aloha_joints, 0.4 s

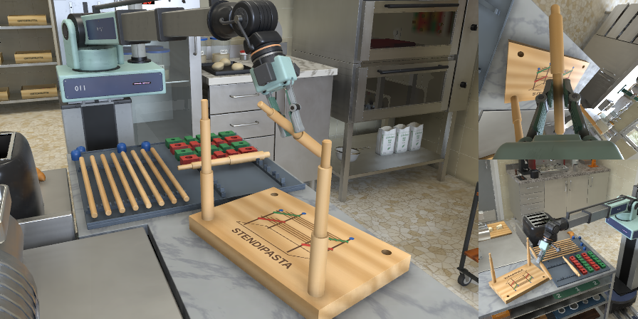R joints -16 95 191 191 0 -66 -111, 964 261 187, 47 13 -87, 68 57 46, 16. Torso joints 701. Base. Camera 1680 -160 437, -86 37 -36, 40 92 0
[-0.279, 1.659, 0.191, 0.191, -0.002, -1.143, -1.944, 0.17, 0.701, 0.000, 0.000, 0.000]

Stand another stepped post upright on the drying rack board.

[-0.319, 1.640, 0.219, 0.219, -0.238, -0.992, -2.064, 0.00, 0.701, 0.000, 0.000, 0.000]
